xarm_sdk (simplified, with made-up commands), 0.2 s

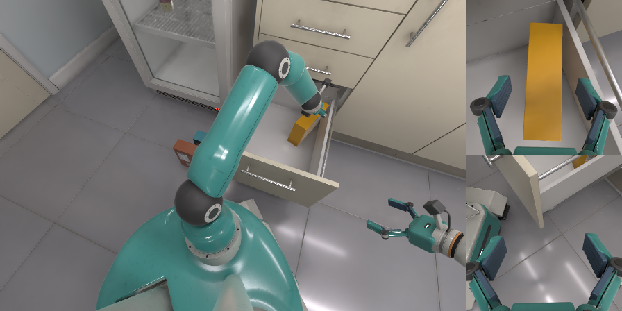R 527 -3 454, -17 72 -67, 98 22 -1, 96. L 644 448 381, 60 27 -76, 40 -91 0, 83. Camera 86 59 1034, 19 43 -88, 92 -40 0
right.set_servo_cartesian([527.0, -2.6, 454.1, -179.5, -47.9, 102.3])
right.set_gripper_position(850)
left.set_servo_cartesian([643.5, 448.4, 381.2, -179.8, -40.9, 23.7])
left.set_gripper_position(735)

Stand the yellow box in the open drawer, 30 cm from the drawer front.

right.set_servo_cartesian([526.8, -2.6, 454.2, -179.6, -47.9, 102.4])
left.set_servo_cartesian([643.7, 448.9, 381.6, -179.7, -41.1, 23.6])
